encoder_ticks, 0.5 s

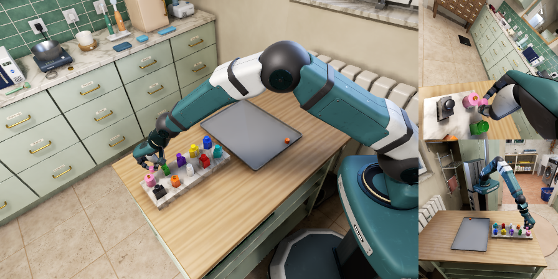R joints 15 51 80 12 -5, 729 -189 876, -1 -3 -100, 98 -19 -1, 7, tips 15 31 124, 16 60 125, 6 45 63. Torso joints 620. Base. Camera 438 335 1550, 9 -69 -72, -100 -4 -9
2219,2623,2963,2186,1986,7,15,31,124,16,60,125,6,45,63,620,0,0,2048

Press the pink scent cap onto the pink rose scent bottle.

2209,2664,2912,2191,1989,0,16,42,121,18,49,122,6,44,63,620,0,0,2048
